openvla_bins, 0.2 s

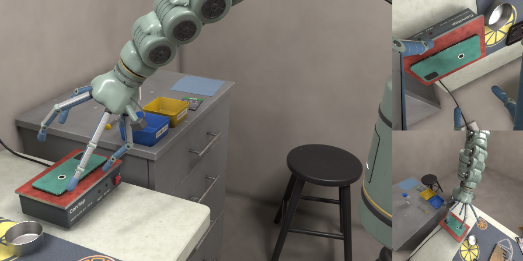R -247 32 908, -60 67 44, -78 -61 -13, 135, tips 0 -74 192, 139 -45 165, 43 60 192, -43 60 192, -138 -45 165. Camera 580, 1 -90 -45

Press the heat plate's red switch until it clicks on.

147 131 127 131 105 131 196 128 128 128 128 128 128 128 128 128 128 128 128 128 128 128
